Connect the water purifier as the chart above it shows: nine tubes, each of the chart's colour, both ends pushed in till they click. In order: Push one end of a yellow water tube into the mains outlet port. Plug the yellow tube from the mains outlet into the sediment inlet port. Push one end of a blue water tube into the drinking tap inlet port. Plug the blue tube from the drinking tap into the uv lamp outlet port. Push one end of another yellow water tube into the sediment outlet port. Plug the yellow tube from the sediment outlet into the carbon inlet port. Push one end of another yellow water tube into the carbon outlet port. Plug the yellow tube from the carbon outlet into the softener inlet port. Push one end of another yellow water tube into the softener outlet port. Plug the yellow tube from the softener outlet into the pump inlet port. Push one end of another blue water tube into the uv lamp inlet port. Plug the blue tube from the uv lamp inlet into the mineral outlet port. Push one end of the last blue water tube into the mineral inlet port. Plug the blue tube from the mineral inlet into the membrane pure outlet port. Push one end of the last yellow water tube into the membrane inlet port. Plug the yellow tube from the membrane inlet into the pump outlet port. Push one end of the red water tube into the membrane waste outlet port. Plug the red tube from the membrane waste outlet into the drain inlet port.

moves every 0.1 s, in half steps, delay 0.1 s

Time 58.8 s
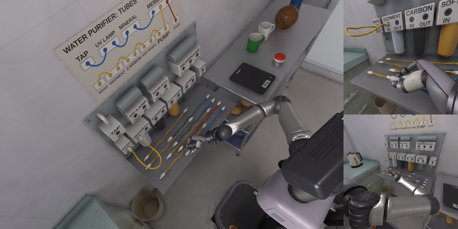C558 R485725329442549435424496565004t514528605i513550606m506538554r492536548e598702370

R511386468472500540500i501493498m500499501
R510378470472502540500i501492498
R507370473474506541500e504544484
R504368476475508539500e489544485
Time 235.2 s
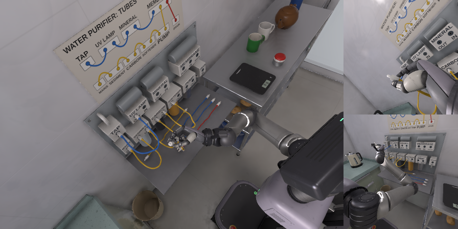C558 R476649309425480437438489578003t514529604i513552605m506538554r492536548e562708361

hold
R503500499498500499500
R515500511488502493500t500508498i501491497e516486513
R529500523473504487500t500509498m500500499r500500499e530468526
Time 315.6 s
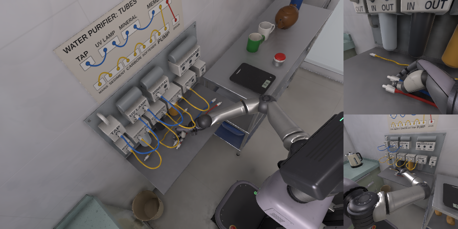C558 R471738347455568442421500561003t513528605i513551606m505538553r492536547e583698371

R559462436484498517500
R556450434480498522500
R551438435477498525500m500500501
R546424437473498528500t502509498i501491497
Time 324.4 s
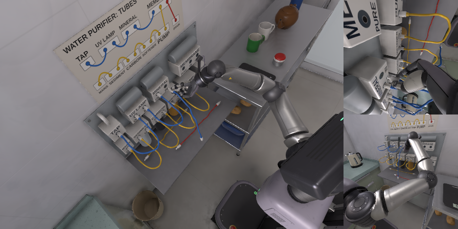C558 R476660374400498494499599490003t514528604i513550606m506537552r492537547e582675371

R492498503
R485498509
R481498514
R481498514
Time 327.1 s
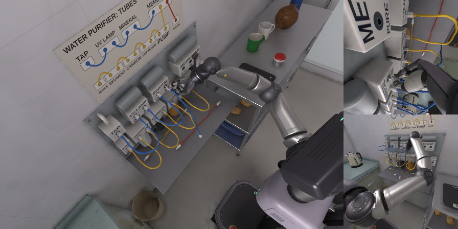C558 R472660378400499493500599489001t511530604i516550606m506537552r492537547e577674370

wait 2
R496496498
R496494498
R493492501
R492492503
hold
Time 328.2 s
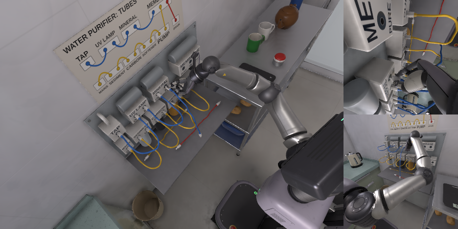C558 R471659379400499493500599488000t511531603i515551606m506537552r492537547e576674370

hold
Rt505526488i504469484m500500501
R492496503t506531483i505465479
R489496506i506464478
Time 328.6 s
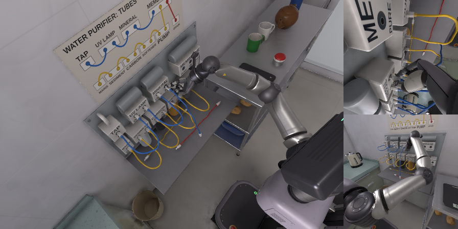C558 R471659379400499493500599488000t511532603i514551606m506537553r492537547e576674370

R486496507
R484496508m500500499
R483496510
R480496511
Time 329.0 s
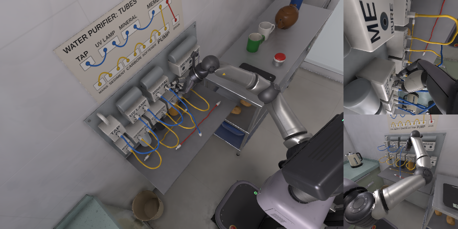C558 R471659379400499492500599488000t510532603i513552606m506537553r492537547e575673370

R480496511
R478496510
R478496510
hold
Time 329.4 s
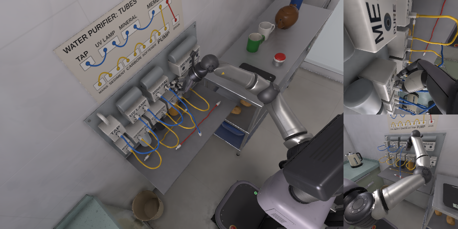C558 R470659380400499492500599488000t508534603i513553606m506537552r492537547e574673369

R486496503
R492498499
R499500493
R502500490
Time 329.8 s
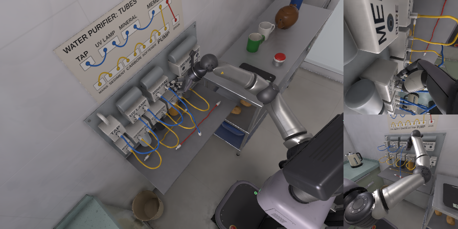C558 R470659381400499492500599488000t509534603i513553606m506537552r492537547e574673369

R503500488
R502500490
hold
Rt506530483i507464479
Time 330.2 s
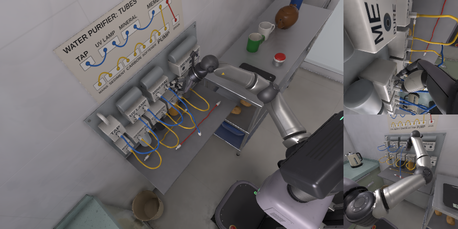C558 R470659380400499493499599489000t510533603i514552606m506537552r492537547e575673370

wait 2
R500498494t503517493i503480492
R500498496t501500500i500499500
Rt500499500i499501500
R505498498t500497500i499502500
R532498502t500497499i500503499
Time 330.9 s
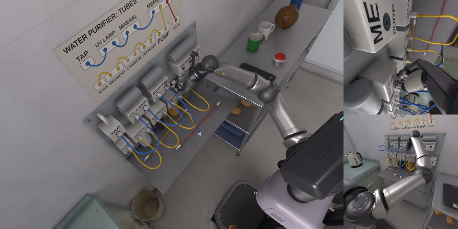C558 R470659380400499493499599489003t511531604i514554607m506537552r492537547e576673370

R565500505t500491500i499506499m500499502r500499502
R600502505498502499500t501491501i499506499m500499505r500499504
R620508498494504498500i499503499r500499504
R627520482485508494500t502496501m500500505r500499505
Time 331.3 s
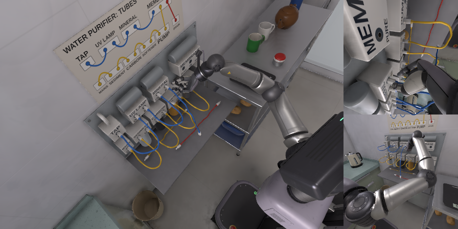C558 R481659381400498493499599488013t511522604i513560605m506536555r492535550e588676372

R622534467475512492500i500499500m500500505r500499504
R606548453466516488500m500500505r500499504
R587556447462518486500
R572562448459520485500e578520485
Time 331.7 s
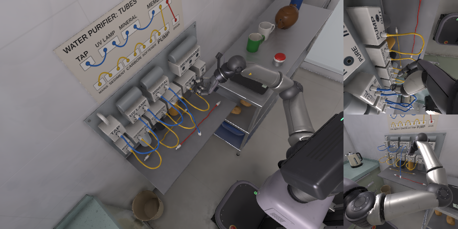C558 R500665377400502501502597475015t512520604i513559605m506536561r492534555e606679372

R563562448457522484500e572522483
R560562449457522484500
R558562449457522484500
R553560451457520484500
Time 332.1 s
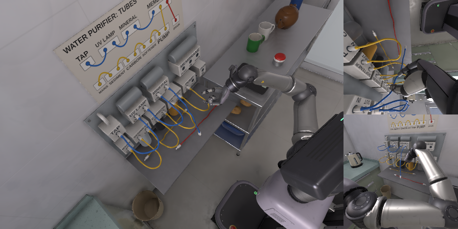C558 R511675369401512512505588453015t512520604i513559605m506536562r492534556e618682369

R547562455457520484500
R536560461457522484500
R525560465457522484500
R513560473458522487500
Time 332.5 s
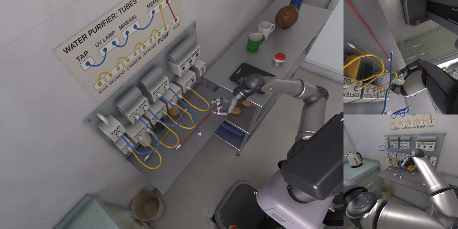C558 R519686363405524519505573432015t513520604i513559605m506536562r492534556e627683365

R505560478458522487500
R496560483458522487500
R494558484457522484500
R491558485457522484500
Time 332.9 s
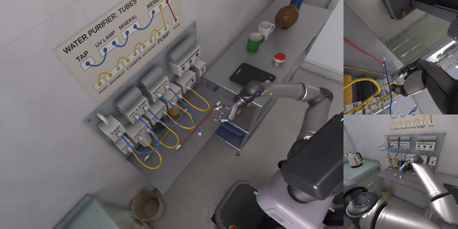C558 R520696360410537524500555416015t513520604i513559605m506536562r492534556e628684364

R491558485459522485500
R490558487458522487500
R490560487458522487500
R488560488458522487500
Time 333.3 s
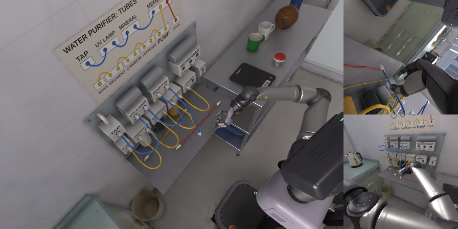C558 R519706358417550524493534406015t513520604i513559605m506536562r492534556e627685365

R486560488459522485500
R480560490459522485500
R473560493457522484500
R458562496456522486500
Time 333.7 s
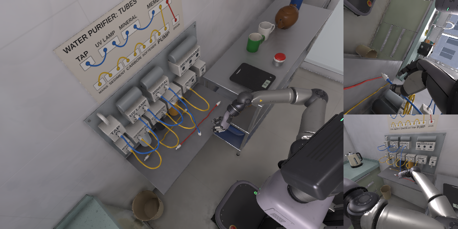C558 R517716356424562521483512402015t513520604i513559605m506536562r492534556e624688366

R449562498460520487500
R457546499472516490500e462528514
hold
hold
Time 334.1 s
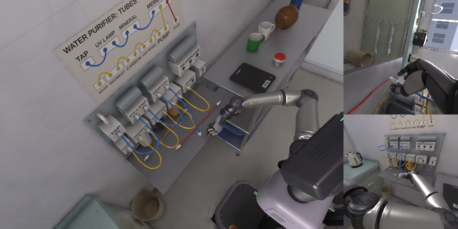C558 R510726356431571514473493404015t513520604i513559605m506536562r492534556e617692369

hold
hold
hold
hold
hold
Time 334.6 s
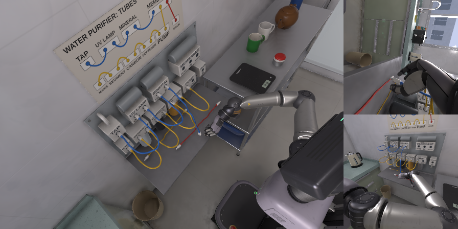C558 R509727356431571514472492404015t513520604i513559605m506536562r492534556e617692369

R498498499
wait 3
R480498492503500493500
R462498486504500486500
R450500485504498486500
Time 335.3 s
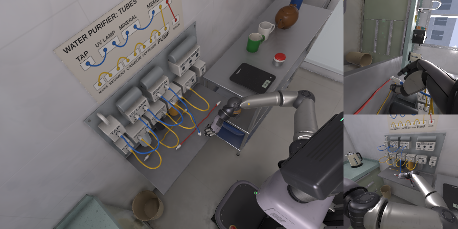C558 R508726355432572515472493404015t513520604i513559605m506536562r492534556e614692370

R452502491503500488500
R467502495502500494500
hold
hold
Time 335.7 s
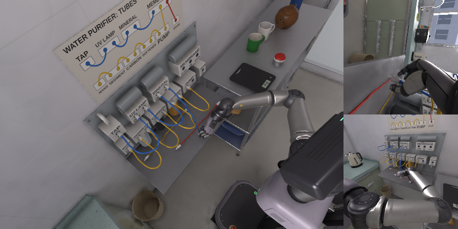C558 R501727354437576516472496404015t513520604i513559605m506536562r492534556e607693371

hold
Rt500504500i500496500
Rt500505500i500495500
Rt500505500i500495500
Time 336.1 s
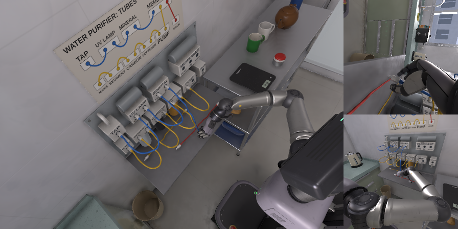C558 R501727354437576516471496404011t513522604i513557605m506536562r492534556e607693371

Rt500504500i500495500
Rt500504500i500495500
Rt500504500i500495500
Rt500504500i501495500
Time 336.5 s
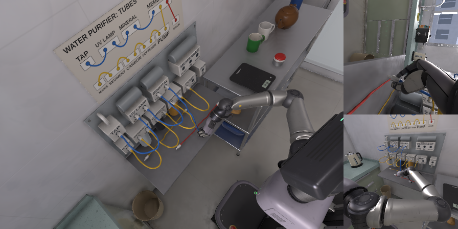C558 R501727354437576516471496404005t513527605i513552606m506536562r492534556e607693371

Rt500503499i500496499
Rt501508497i502492497m500500498r500500498
Rt501513495i502487495m500500497
Rt501514495i502487495r500500497
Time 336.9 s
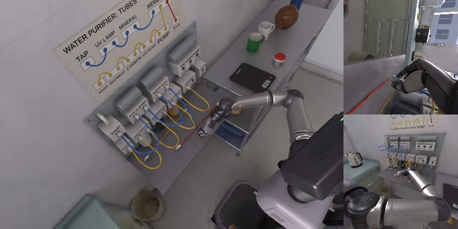C558 R501727354437576516471496404003t513528604i513550605m506536561r492534554e607693371

Rt501514495i502486495m500500497
Rm500500497r500500498
Rr500500498
Rt501513496m500500497r500500498
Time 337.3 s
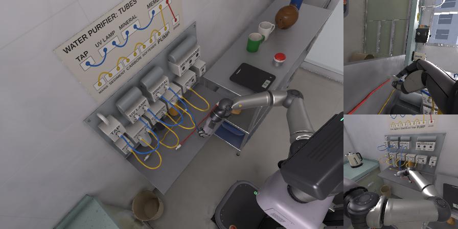C558 R501727354437576516471496404002t513528604i513550605m506536557r492534551e607693371

hold
Rm500500497r500500498
R509484495502498501500
R526460489507496503500
R545436491513492505500m500501499r500501498
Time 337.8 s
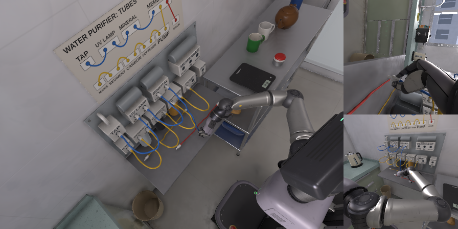C558 R502726354437576516472497404003t513528604i513550605m506537554r492534549e608692371

R557422498520488508500
R566414514526484511500
R572410535532480511500
R574406551538478514500r500501499
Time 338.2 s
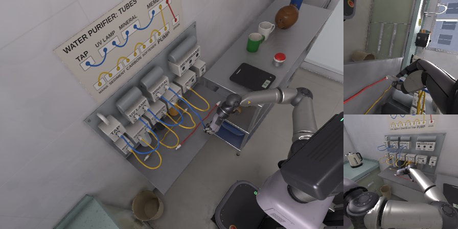C558 R511714355432570520478506403003t513528604i513550605m506537553r492535547e618687369

R573410563541476515500
R569414568541476517500
R566418571541474517500
R557422567541474517500
